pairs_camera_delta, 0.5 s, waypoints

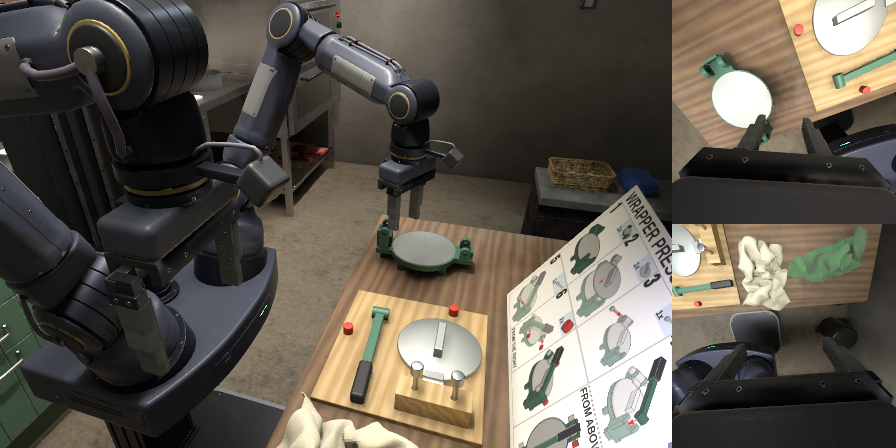R -127 79 396, 1 87 50, -31 48 -82, 110. L 132 -12 838, 1 86 50, -73 35 -59, 52. Base. Camera 562, -1 -87 -50

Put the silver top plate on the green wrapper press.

R: position x=+0 y=+0 z=+0 rotation rx=+0.1 ry=+0.1 rz=-0.2 | L: position x=+22 y=+64 z=-91 rotation rx=+0.1 ry=+27.8 rz=+16.3
